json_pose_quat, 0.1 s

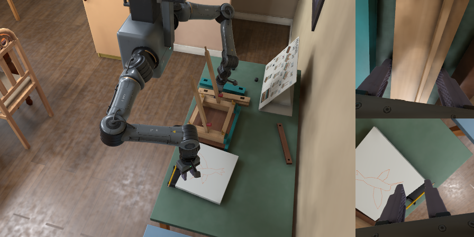R 331 -500 213, 0 0 -100, -64 -77 0, 34. L 331 232 16, -14 1 -99, -3 -100 0, 78. Base. Camera 520 -1227 1464, -20 63 -75, 96 27 -2
{"right": {"position": [0.331, -0.500, 0.213], "rotation": [0.000, 0.940, -0.341, -0.001], "gripper": 0.034}, "left": {"position": [0.331, 0.232, 0.016], "rotation": [0.003, -0.997, 0.016, 0.071], "gripper": 0.078}, "base": [0.000, 0.000, 0.000]}

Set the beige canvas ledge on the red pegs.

{"right": {"rotation": [-0.001, 0.940, -0.341, 0.000]}, "left": {"gripper": 0.060}}
